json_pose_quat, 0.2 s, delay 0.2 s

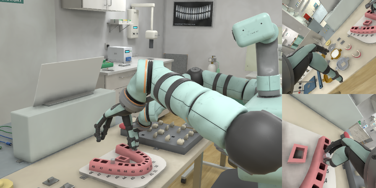R 549 -33 59, 1 4 -100, 83 -55 -1, 15, tips 9 26 103, 22 53 105, 5 53 104. L 348 371 267, 0 0 -100, -100 0 0, 81, tips 13 10 103, 18 -89 104, 3 -90 105. Base. Camera -63 947 556, 50 -84 -23, -86 -52 2
{"right": {"position": [0.549, -0.033, 0.059], "rotation": [0.014, -0.881, -0.473, -0.013], "gripper": 0.015, "thumb": [0.009, 0.026, 0.103], "index": [0.022, 0.053, 0.105], "middle": [0.005, 0.053, 0.104]}, "left": {"position": [0.348, 0.371, 0.267], "rotation": [0.001, -0.707, 0.707, 0.000], "gripper": 0.081, "thumb": [0.013, 0.010, 0.103], "index": [0.018, -0.089, 0.104], "middle": [0.003, -0.090, 0.105]}, "base": [0.000, 0.000, 0.000]}

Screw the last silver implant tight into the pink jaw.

{"right": {"rotation": [0.013, -0.705, -0.709, -0.012], "gripper": 0.024, "thumb": [0.012, 0.021, 0.105], "index": [0.021, 0.057, 0.105], "middle": [0.005, 0.057, 0.105]}, "left": {"rotation": [0.000, -0.707, 0.707, -0.001]}}
